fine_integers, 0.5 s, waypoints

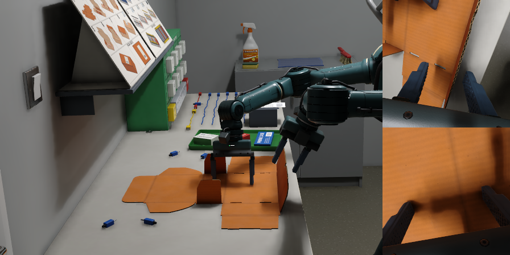R 558 -16 17, 0 25 -97, 100 2 0, 99. L 406 72 101, 46 0 -89, -89 -1 -46, 51. Base. Camera 454 1658 667, 12 -95 -28, -99 -11 -6
55806,-1614,1679,-20664,-21078,-2631,9869,40607,7174,10086,-19636,19491,-4802,5103,0,0,0

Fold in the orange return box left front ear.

55465,-1637,502,-20678,-21112,-2547,9979,34859,15926,8391,-20940,20821,-2645,5803,-11,0,0
